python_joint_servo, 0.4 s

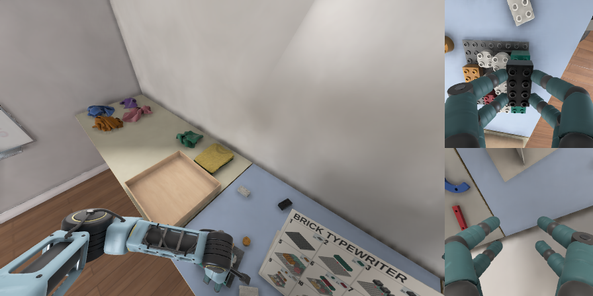R joints 87 125 -95 102 90 -82 -45, 203 -622 261, 0 0 -100, 92 39 0, 46, tips 19 -31 131, 19 31 131, -19 31 131, -19 -31 131. L joints 52 20 -100 116 47 -86 70, 248 0 93, 2 -1 -100, -86 51 -2, 24, tips 18 21 129, 19 -20 130, -19 -21 130, -19 20 130. Torso joints 772. Base. Camera 135 -5 739, 74 -2 -67, -3 -100 0
right.servo_j([1.525, 2.185, -1.666, 1.787, 1.566, -1.433, -0.793])
right.gripper.move(0.046)
right.move_thumb(0.019, -0.031, 0.131)
right.move_index(0.019, 0.031, 0.131)
right.move_middle(-0.019, 0.031, 0.131)
right.move_ring(-0.019, -0.031, 0.131)
left.servo_j([0.910, 0.353, -1.751, 2.022, 0.815, -1.501, 1.215])
left.gripper.move(0.024)
left.move_thumb(0.018, 0.021, 0.129)
left.move_index(0.019, -0.020, 0.130)
left.move_middle(-0.019, -0.021, 0.130)
left.move_ring(-0.019, 0.020, 0.130)
torso.move(0.772)
base.move(0.000, 0.000, 0.000)

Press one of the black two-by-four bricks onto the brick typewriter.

right.move_ring(-0.019, -0.030, 0.131)
left.servo_j([0.891, 0.335, -1.772, 1.973, 0.795, -1.486, 1.207])
left.gripper.move(0.010)
left.move_thumb(0.018, -0.005, 0.117)
left.move_index(0.019, 0.022, 0.102)
left.move_middle(-0.019, 0.022, 0.101)
left.move_ring(-0.018, -0.022, 0.102)
